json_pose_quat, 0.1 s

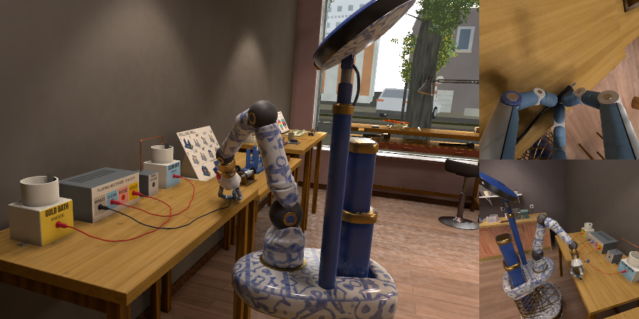R 248 -380 871, -15 -51 -85, -95 -17 27, 8, tips 0 -12 131, 11 6 130, -9 6 131. Base. Camera 207 1230 1374, 1 -98 -20, -100 -2 4
{"arm": {"position": [0.248, -0.380, 0.871], "rotation": [0.254, 0.760, -0.590, 0.101], "gripper": 0.008, "thumb": [0.000, -0.012, 0.131], "index": [0.011, 0.006, 0.130], "middle": [-0.009, 0.006, 0.131]}, "base": [0.000, 0.000, 0.000]}

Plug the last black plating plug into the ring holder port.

{"arm": {"position": [0.248, -0.380, 0.899], "rotation": [0.275, 0.780, -0.548, 0.127], "gripper": 0.000, "thumb": [0.000, -0.009, 0.130], "index": [0.010, 0.006, 0.130], "middle": [-0.006, 0.004, 0.129]}}
